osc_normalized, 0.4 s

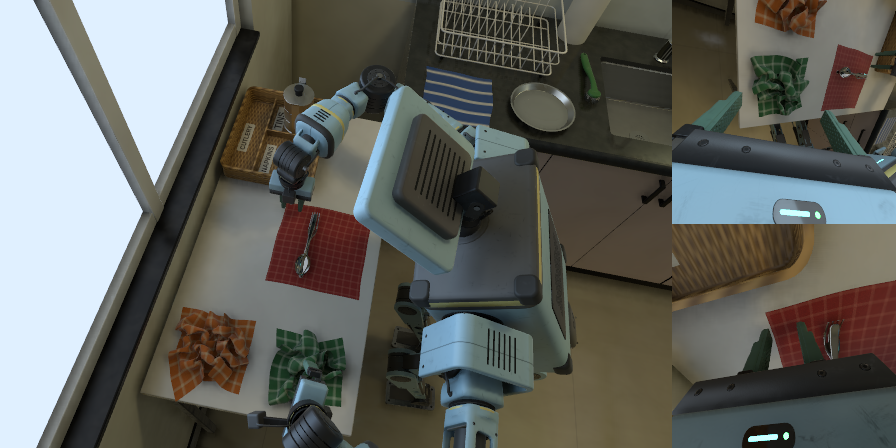R 538 -142 33, 1 -1 -100, -100 1 -1, 36. L 401 377 197, 19 -44 -88, -10 -90 43, 110. Base. Camera 369 554 1183, 3 -50 -87, -98 -19 7

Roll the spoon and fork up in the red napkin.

[0.000, 0.000, 0.000, 0.000, 0.000, 0.000, 0.35, 0.106, -0.268, -0.065, -0.272, -0.185, -0.277, -1.00, 0.000, 0.000, 0.000]
